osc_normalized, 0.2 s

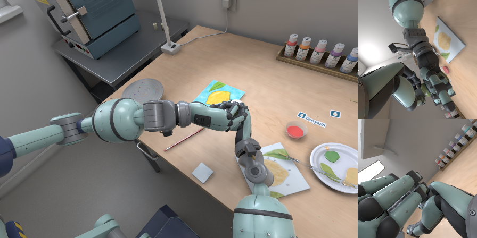R 606 42 894, 1 100 2, 100 -1 -1, 12, tips 15 8 124, 20 35 74, 6 34 72, -9 30 67. L 608 -18 937, 96 -9 -25, 9 100 -1, 18, tips 17 -27 124, 24 -60 125, 7 -59 125, -10 -43 56. Camera 296 -185 1354, 36 51 -78, 65 -74 -18

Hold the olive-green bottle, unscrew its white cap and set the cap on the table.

[0.000, 0.000, 0.000, 0.000, 0.000, 0.000, 0.70, 0.000, 0.000, 0.000, 0.000, 0.000, 0.000, 0.000, 0.000, 0.000, 0.000, 0.000, 0.000, -0.003, 0.000, 0.000, -0.001, 0.003, 0.004, 0.94, -0.004, 0.008, 0.003, 0.000, 0.000, 0.000, 0.004, 0.004, -0.008, 0.000, 0.000, 0.000]
